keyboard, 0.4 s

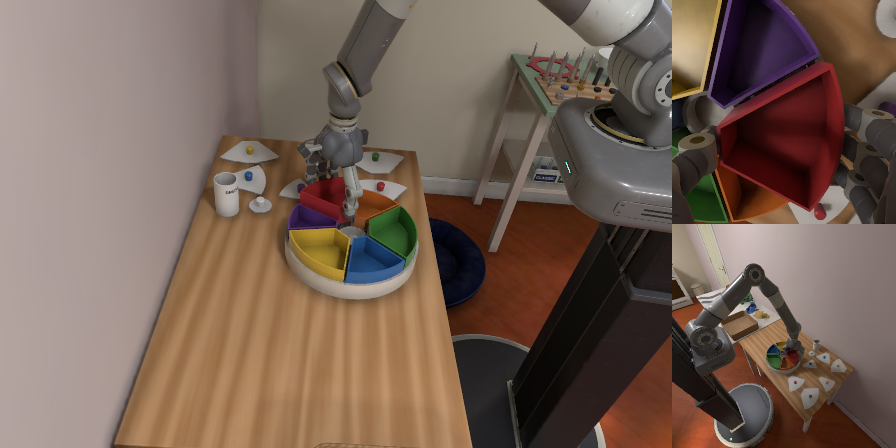R 61 709 942, 0 100 -1, -47 1 88, 104, tips 0 -67 176, 30 57 178, 0 60 178, -30 56 178. Camera 812, 6 65 76, 100 -9 0

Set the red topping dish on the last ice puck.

> f23 x15
